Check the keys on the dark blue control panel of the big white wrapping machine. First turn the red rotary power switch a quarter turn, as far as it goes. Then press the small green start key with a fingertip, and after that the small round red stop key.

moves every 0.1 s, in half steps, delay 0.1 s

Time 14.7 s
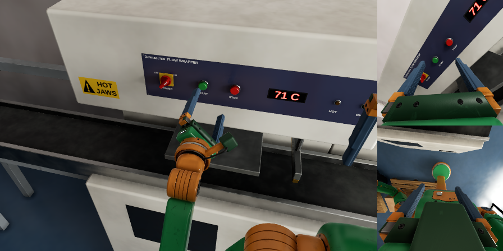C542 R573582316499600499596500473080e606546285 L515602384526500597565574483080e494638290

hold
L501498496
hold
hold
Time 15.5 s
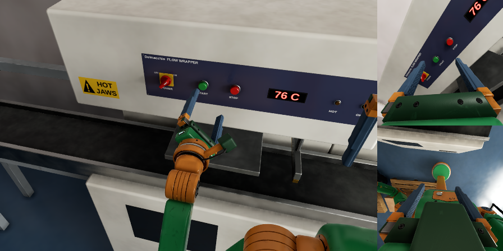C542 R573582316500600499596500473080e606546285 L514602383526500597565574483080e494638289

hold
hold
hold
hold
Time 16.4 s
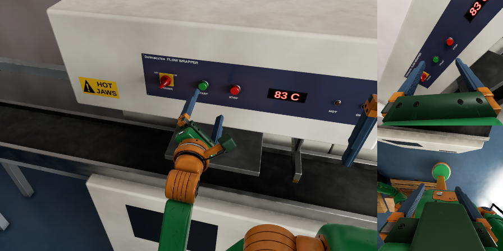C542 R573582316500600499596500473080e606546285 L514602383526500597565574483080e494638289

done
